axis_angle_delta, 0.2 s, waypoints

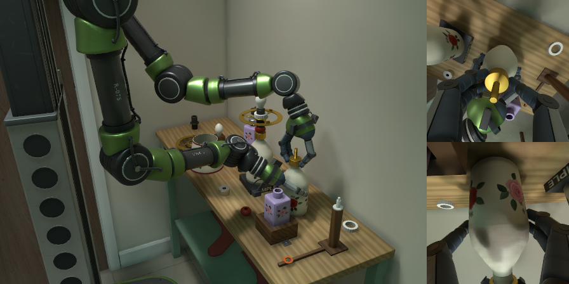R 583 -112 93, 75 20 -63, -26 97 0, 84, tips 0 -50 145, 12 51 146, -12 51 147. L 587 -111 184, -4 8 -100, 45 -89 -8, 29, tips 0 24 145, 12 -23 146, -12 -22 146. Base. Camera 90 -1108 792, 21 87 -44, 97 -25 -3

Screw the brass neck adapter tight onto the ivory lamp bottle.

right position: -0.1 0.0 0.0; rotation: -0.72 -0.26 0.65 0.1; gripper: 7.0; thumb: 0.0 3.0 -0.4; index: 0.0 -2.5 -0.2; middle: 0.0 -2.3 -0.2
left position: -0.1 0.0 0.0; rotation: -0.01 0.00 -1.00 36.0; gripper: 1.3; thumb: 0.0 -1.9 -0.8; index: 0.0 1.4 -0.4; middle: 0.0 1.2 -0.4
base: 0.0 0.0 0.0
